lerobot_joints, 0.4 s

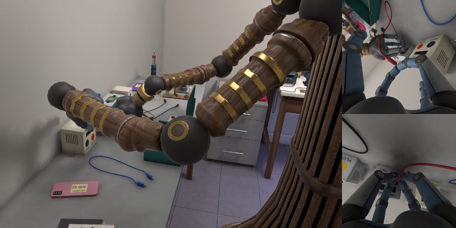R joints 51 41 -100 101 6 -66 -4, 754 -117 845, 67 3 -74, 31 90 31, 9, tips 0 -14 179, 12 6 178, -5 15 178, -15 -8 180. L joints 42 51 -75 77 99 -70 -71, 744 41 974, -3 -82 -57, 2 57 -82, 0, tips 0 6 163, 116 0 177, 0 -8 163, -117 0 176. Torso joints 440. Base. Camera 330 1024 1465, 13 -90 -42, -99 -16 5
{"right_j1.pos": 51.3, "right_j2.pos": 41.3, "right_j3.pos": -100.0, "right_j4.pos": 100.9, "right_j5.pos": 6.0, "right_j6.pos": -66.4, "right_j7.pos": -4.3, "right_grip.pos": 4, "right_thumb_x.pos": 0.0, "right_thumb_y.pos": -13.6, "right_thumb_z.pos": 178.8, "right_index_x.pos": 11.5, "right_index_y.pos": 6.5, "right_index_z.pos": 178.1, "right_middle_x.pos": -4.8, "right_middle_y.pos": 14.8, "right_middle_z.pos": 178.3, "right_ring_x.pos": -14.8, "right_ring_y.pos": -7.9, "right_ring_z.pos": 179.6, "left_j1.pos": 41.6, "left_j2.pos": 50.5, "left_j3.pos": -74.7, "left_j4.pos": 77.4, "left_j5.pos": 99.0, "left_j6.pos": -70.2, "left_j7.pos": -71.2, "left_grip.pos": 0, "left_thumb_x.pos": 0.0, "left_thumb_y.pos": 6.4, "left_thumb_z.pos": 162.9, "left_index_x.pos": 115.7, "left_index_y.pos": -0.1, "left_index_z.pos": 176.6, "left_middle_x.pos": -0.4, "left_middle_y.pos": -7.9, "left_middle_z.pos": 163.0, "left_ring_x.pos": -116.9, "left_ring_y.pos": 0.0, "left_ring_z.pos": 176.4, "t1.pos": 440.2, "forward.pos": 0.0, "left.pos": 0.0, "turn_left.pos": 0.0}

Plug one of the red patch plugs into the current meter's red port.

{"right_j1.pos": 50.4, "right_j2.pos": 41.6, "right_j3.pos": -99.2, "right_j4.pos": 99.9, "right_j5.pos": 6.4, "right_j6.pos": -65.8, "right_j7.pos": -4.4, "right_grip.pos": 0, "right_thumb_x.pos": 1.0, "right_thumb_y.pos": -6.7, "right_thumb_z.pos": 174.8, "right_index_x.pos": -0.4, "right_index_y.pos": 4.5, "right_index_z.pos": 171.1, "right_middle_x.pos": -4.7, "right_middle_y.pos": 5.6, "right_middle_z.pos": 173.2, "right_ring_x.pos": -2.6, "right_ring_y.pos": -5.1, "right_ring_z.pos": 172.5, "left_j1.pos": 41.5, "left_j2.pos": 50.5, "left_j3.pos": -74.7, "left_j4.pos": 77.3, "left_j5.pos": 99.1, "left_j6.pos": -70.2, "left_j7.pos": -71.3, "left_grip.pos": 0, "left_thumb_x.pos": 0.0, "left_thumb_y.pos": -11.6, "left_thumb_z.pos": 144.9, "left_index_x.pos": 115.6, "left_index_y.pos": -0.1, "left_index_z.pos": 176.6, "left_middle_x.pos": -0.4, "left_middle_y.pos": 20.1, "left_middle_z.pos": 134.1, "left_ring_x.pos": -117.1, "left_ring_y.pos": 0.0, "left_ring_z.pos": 176.4, "t1.pos": 440.1, "forward.pos": 0.0, "left.pos": 0.0, "turn_left.pos": 0.0}
